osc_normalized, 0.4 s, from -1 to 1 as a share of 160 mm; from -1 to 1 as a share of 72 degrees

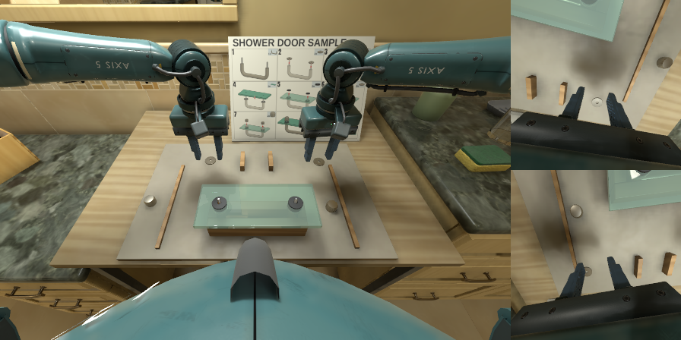R 473 -153 102, -1 0 -100, -12 99 0, 42. L 477 112 101, -1 0 -100, 0 100 0, 41. Base. Head 0 48. Camera 108 0 452, 67 0 -74, 0 -100 0

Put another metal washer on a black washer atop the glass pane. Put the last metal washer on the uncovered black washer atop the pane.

[0.345, -0.188, -0.192, 0.002, 0.000, 0.042, 0.24, 0.351, 0.098, -0.190, 0.000, 0.000, 0.000, 0.25, 0.000, 0.000, 0.000, 0.000, 0.000]
